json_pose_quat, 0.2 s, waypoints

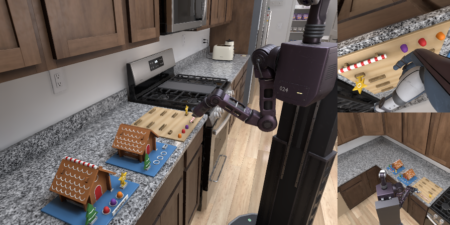R 178 -478 1026, -29 -93 -21, 58 0 -82, 49, tips 13 -4 105, 13 78 106, 5 36 62, -8 34 56, -18 33 50. Base. Camera 995 409 1544, -53 -75 -41, -81 58 -1
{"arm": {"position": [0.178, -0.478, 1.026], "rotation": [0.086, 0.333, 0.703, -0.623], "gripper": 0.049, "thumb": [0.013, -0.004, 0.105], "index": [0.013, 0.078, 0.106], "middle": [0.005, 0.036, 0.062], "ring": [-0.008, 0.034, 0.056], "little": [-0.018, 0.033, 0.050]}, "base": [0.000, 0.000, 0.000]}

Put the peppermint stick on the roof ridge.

{"arm": {"position": [0.155, -0.500, 1.014], "rotation": [0.150, 0.366, 0.688, -0.609], "gripper": 0.035, "thumb": [0.013, 0.007, 0.104], "index": [0.013, 0.069, 0.105], "little": [-0.018, 0.032, 0.051]}}
